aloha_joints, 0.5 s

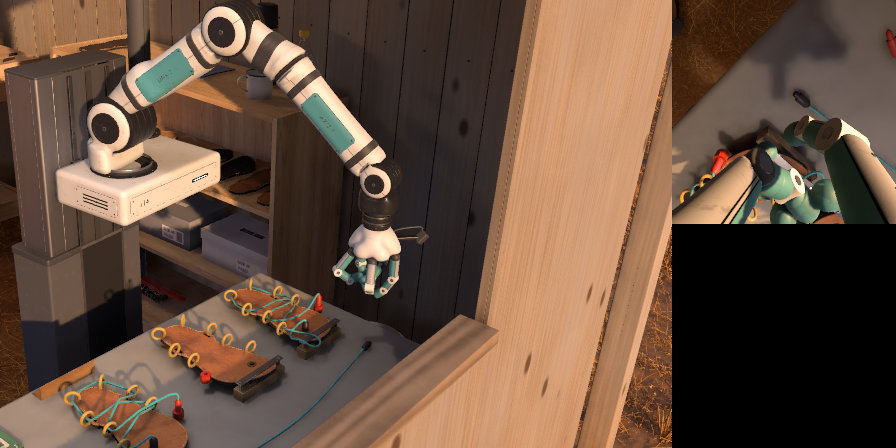R joints -10 42 91 1 47 111, 642 108 131, 0 1 -100, -21 -98 -1, 37, tips 0 25 109, 13 -4 147, 16 22 108, -16 21 108, -13 -4 147. Torso joints 766. Base. Camera 1294 -1226 975, -44 79 -43, 86 51 7
[-0.176, 0.732, 1.585, 0.020, 0.818, 1.943, 0.23, 0.000, 0.025, 0.109, 0.013, -0.004, 0.147, 0.016, 0.022, 0.108, -0.016, 0.021, 0.108, -0.013, -0.004, 0.147, 0.766, 0.000, 0.000, 0.000]

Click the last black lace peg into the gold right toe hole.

[0.036, 0.873, 1.567, 0.555, 0.775, 1.171, 0.23, 0.000, 0.025, 0.107, 0.013, -0.004, 0.147, 0.016, 0.021, 0.108, -0.016, 0.021, 0.108, -0.013, -0.004, 0.147, 0.766, 0.000, 0.000, 0.000]
